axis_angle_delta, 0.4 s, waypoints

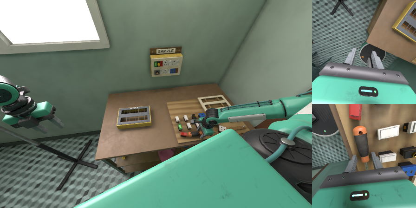R 296 -448 32, 1 0 -100, 96 -29 1, 46. L 497 277 317, 0 0 -100, -1 -100 0, 48. Base. Head -24 49. Camera 125 -33 712, 60 -27 -75, -41 -91 0

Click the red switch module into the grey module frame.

right position: 0.1 0.1 2.0; rotation: 0.03 0.05 -1.00 2.5
left position: 0.0 0.0 0.0
base: 0.0 0.0 0.0
head: 0.1 0.1
